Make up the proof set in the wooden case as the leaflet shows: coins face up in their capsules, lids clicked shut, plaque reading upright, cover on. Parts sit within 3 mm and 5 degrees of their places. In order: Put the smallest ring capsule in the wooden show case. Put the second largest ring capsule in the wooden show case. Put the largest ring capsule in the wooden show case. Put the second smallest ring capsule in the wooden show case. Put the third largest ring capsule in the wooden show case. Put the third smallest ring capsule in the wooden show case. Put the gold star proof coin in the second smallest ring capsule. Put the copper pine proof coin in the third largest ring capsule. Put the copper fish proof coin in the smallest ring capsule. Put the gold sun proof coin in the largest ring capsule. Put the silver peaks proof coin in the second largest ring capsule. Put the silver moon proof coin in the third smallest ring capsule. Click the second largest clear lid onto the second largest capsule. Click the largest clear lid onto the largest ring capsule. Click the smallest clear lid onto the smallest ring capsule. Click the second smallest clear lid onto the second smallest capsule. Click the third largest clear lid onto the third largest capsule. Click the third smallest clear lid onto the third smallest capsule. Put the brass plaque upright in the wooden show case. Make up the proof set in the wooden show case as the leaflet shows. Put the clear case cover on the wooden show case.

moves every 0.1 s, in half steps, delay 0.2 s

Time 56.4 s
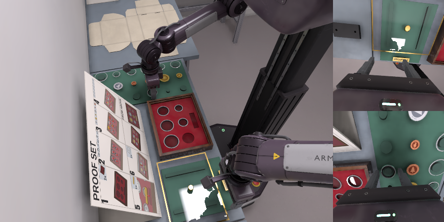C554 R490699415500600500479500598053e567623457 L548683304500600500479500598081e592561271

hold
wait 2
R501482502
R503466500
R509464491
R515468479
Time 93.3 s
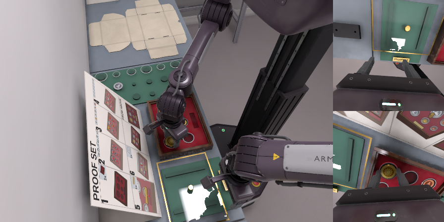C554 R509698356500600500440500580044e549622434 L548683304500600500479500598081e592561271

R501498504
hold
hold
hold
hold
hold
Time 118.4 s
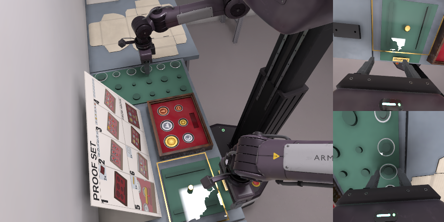C554 R483698450500600500479500598051e570623455 L548683304500600500479500598081e592561271

R515474452
R519484434
R525492418
R528496409
R532498403
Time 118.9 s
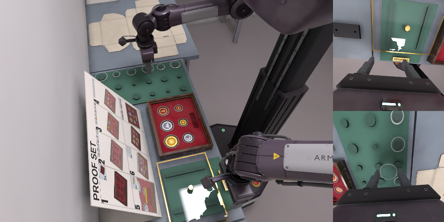C554 R486690439500600500479500598051e573622454 L548683304500600500479500598081e592561271

R530500402
R529500403
R529500403
R529500403
R530498405
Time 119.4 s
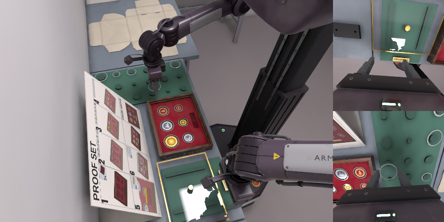C554 R493690412500600500479500598051e570622458 L548683304500600500479500598081e592561271

R530498405
R528500406
R527502417
R521506430
R515512452
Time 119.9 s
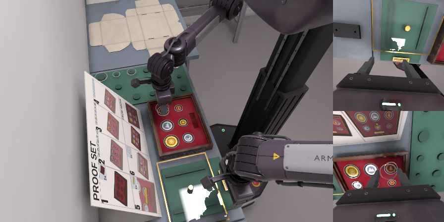C554 R501690388500600501479500598051e560624453 L548683304500600500479500598081e592561271

R512516472
R506518488
R502514499
hold
R501502502
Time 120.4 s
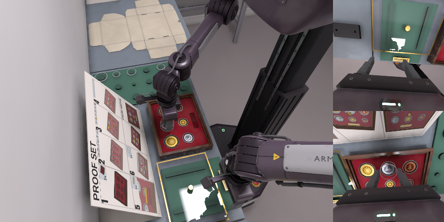C554 R505694373500600500479500598051e556624446 L548683304500600500479500598081e592561271

R501500502
hold
hold
R500504503
R500510503
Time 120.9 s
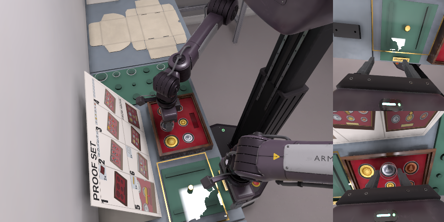C554 R505695373500600500479500598051e556624446 L548683304500600500479500598081e592561271

R501510502
R501508502
R501508502
R501508502
R502510503
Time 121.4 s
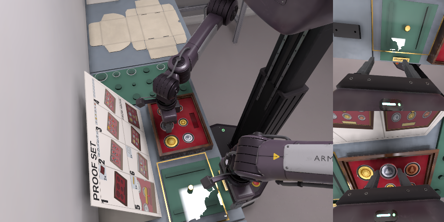C554 R505697373500600500479500598051e556624446 L548683304500600500479500598081e592561271

R502514503
hold
hold
R502506503
R502500503
R502496503
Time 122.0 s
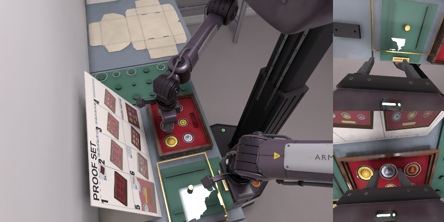C554 R505698372500600500479500598051e555624445 L549683304500600500479500598081e592561271

R502494503
R501494502
hold
hold
hold
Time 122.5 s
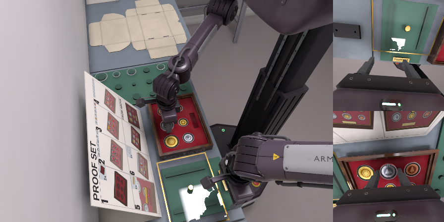C554 R505697373500600500479500598051e556624446 L548683304500600500479500598081e592561271

hold
hold
R502500503
R502502503500498500510
R501502502500498500507
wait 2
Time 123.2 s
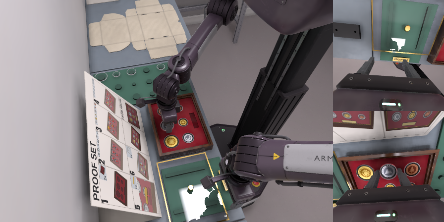C554 R505698373500600500478500598051e556624446 L548683304500600500479500598081e592561271

R501500504
hold
hold
hold
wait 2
R501484502
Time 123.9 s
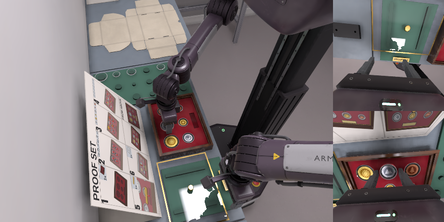C554 R505698373500600500478500598058e555624445 L548683304500600500479500598081e592561271

R501470504
R499468516
R494472529500500500509
R483478549
R475486567
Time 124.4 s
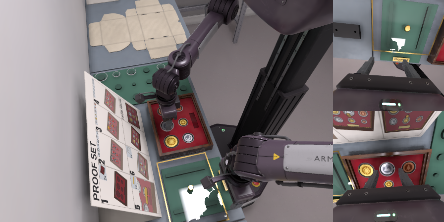C554 R504692374500600500478500598058e556624447 L548683304500600500479499598081e592561271

R465494582
R455498589
R448500589
R442500584
R436500578
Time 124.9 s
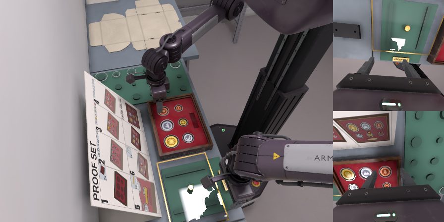C554 R495690395500600500478500598067e562624453 L548682304500600500479500598081e592561271

R430498575
R427498570
R426500568
R421498564
R417498560
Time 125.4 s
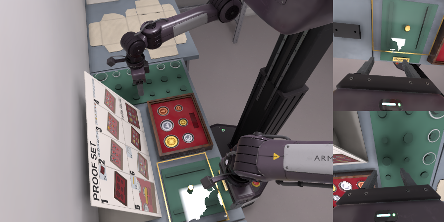C554 R476690415501600500478500598067e559624451 L548683304500600500479500598081e592561271

R415498556
R412498553
R412498549
R412498546
R422502539500500503500
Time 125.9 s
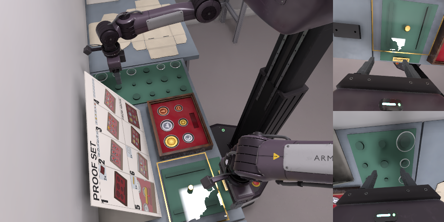C554 R452690430501600500478500598067e541622449 L548683304500600500479500598081e592561271

R435506532
R455512523
R473514514
R490516507
R500512503
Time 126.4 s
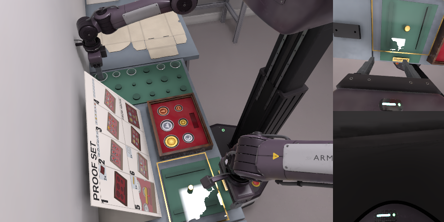C554 R434692438500600500478500598067e521614450 L548682304500600500479500598081e592561271

R503506500
hold
hold
R501510502
R501520502
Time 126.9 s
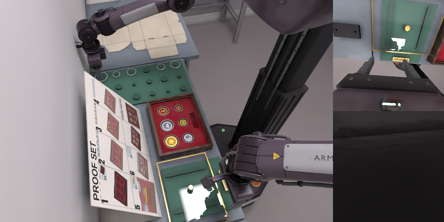C554 R433695439500600500478500598067e518612450 L548682304500600500479500598081e592561271

R501520502
R504516502
R503508500
R503504500
hold
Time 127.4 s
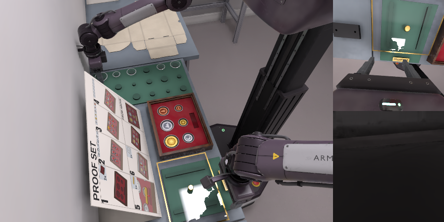C554 R433700439500600500478500598067e516611450 L548683304500600500479500598081e592561271

hold
R501498502500500500480
hold
hold
hold
hold
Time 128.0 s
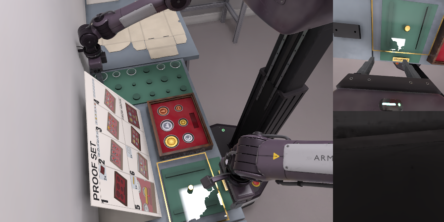C554 R432700439500600500478500598067e516610450 L548682304500600500479500598081e592561271

hold
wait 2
R504480502
R506462501
R516458496
R530464491
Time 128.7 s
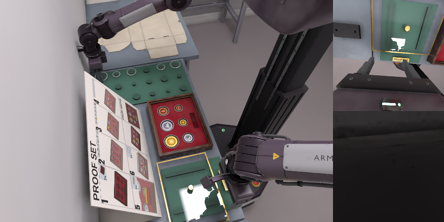C554 R432699439500600500478500598055e517611450 L548683304500600500479500598081e592561271

R552472483
R571482476
R586492465
R595498457
R597500450
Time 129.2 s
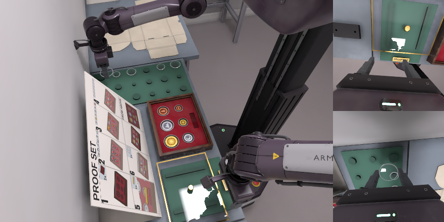C554 R443690435499600500478500598055e531619450 L548683304500600500479500598081e592561271

R594500445
R588500441
R585502437
R580502433
R576500428
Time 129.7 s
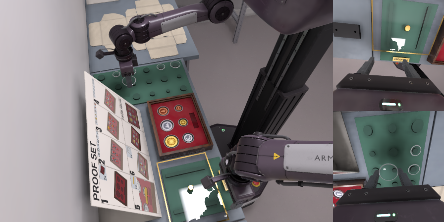C554 R468689421499600500478500598055e554624450 L549683304500600500479500598081e592561271

R570498423
R566500421
R563500416
R557500412
R551498409
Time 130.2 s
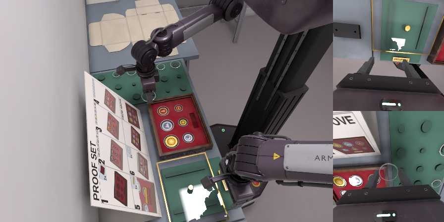C554 R489690400500600500478500598055e561624453 L548683304500600500479500598081e592561271

R547498407
R544498404
R540500405
R530502415
R523506429
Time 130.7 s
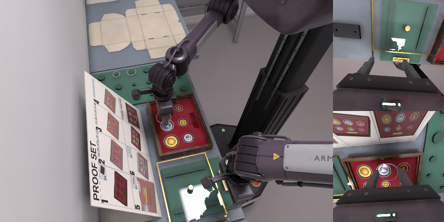C554 R503690373500600500478500598055e556624446 L548683304500600500479500598081e592561271

R517512451
R511518470
R506518488
R502516499
hold
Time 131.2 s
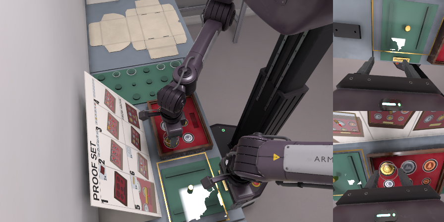C554 R508692356500600500478500598055e551622434 L548683304500600500479500598081e592561271

hold
hold
hold
R501506502
R500512503e490498497
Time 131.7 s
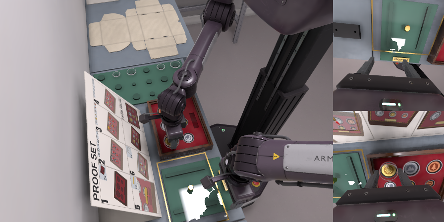C554 R508695355500600500478500598055e551622434 L548683304500600500479500598081e592561271

R500512503
R501508504
R501508502
R502510503
R502514503
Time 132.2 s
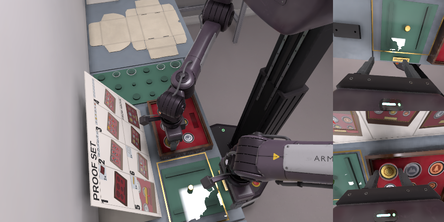C554 R508698355500600500478500598055e550621434 L548683304500600500479500598081e592561271

R502516503
R502516503
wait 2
R502508503
R502502503
R502496503
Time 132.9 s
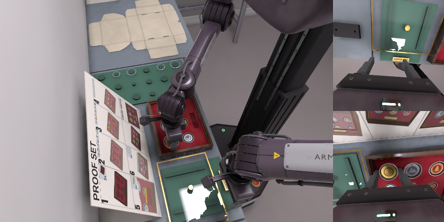C554 R508698355500600500478500598055e550621433 L549683304500600500479500598081e592561271

R502494503
hold
hold
hold
hold
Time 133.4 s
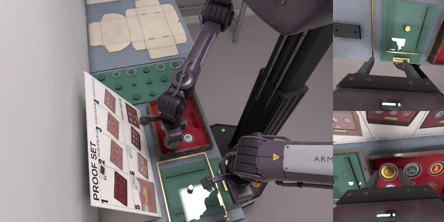C554 R508698355500600500478500598055e550622434 L548683304500600500479500598081e592561271

hold
hold
hold
R500498503
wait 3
R502500503
R502502503500500500510
R501502504500500500505
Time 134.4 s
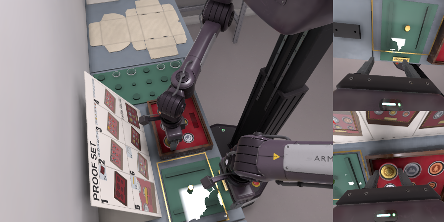C554 R508697355500600500478500598055e550621434 L548683304500600500479500598081e592561271

R500498503
hold
R501498502
hold
hold
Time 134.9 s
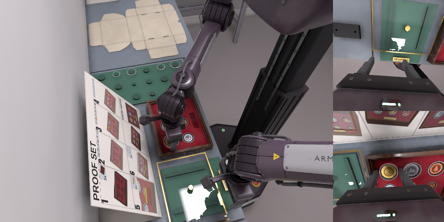C554 R508698356500600500478500598060e550621434 L548683304500600500479500598081e592561271

hold
R501484502
R501472504
R497468517
R491472531500500500485
R480478551
R471486570
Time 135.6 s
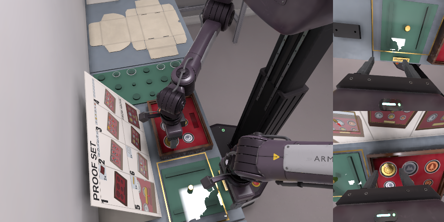C554 R508693357500600500478500598060e551622435 L548683304500600500479499598081e592561271

R463494586
R457498595
R455498599
R454500597
R453500595
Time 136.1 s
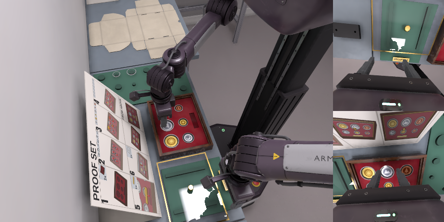C554 R499690376500600500478500598045e555624447 L548683304500600500479500598081e592561271

R451500592
R446498593
R445498591
R442500591
R438500589
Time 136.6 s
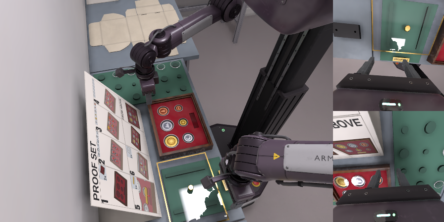C554 R485690402500600500478500598045e560624452 L548683304500600500479500598081e592561271

R436498586
R432498583
R431500582
R430500577
R433502565
